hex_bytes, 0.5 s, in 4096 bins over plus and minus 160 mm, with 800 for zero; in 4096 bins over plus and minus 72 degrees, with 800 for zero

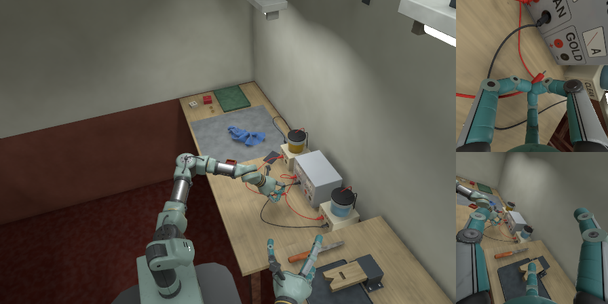R 134 801 468, 35 7 93, 94 1 -35, 142, tips 0 -82 147, 71 41 147, -71 41 147. L 157 1206 1013, 61 79 12, 77 -62 15, 1, tips 0 7 130, 9 -4 133, -8 -3 133. Base. Camera 1285, -5 67 74, 100 8 0

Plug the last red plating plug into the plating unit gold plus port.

7FF8057FC80080080000080080080080080080080080080080B902A627FC8227E0FFF800800800800800800800800800800800800
